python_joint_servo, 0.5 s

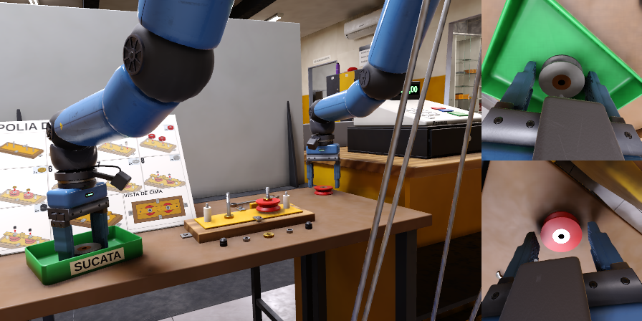R joints 35 26 59 0 -85 34, 494 -507 31, 0 0 -100, -93 -36 0, 70. L joints -1 25 58 0 -83 23, 579 205 17, 0 0 -100, 37 -93 0, 70. Torso joints 764. Base. Camera -65 460 245, 68 -72 -12, -73 -68 -5
right.servo_j([0.611, 0.458, 1.026, -0.004, -1.487, 0.587])
right.gripper.move(0.070)
left.servo_j([-0.021, 0.444, 1.004, -0.001, -1.453, 0.396])
left.gripper.move(0.070)
torso.move(0.764)
base.move(0.000, 0.000, 0.000)

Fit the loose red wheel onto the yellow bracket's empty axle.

right.servo_j([0.608, 0.471, 0.949, -0.004, -1.421, 0.590])
left.servo_j([-0.021, 0.445, 1.003, -0.001, -1.452, 0.396])
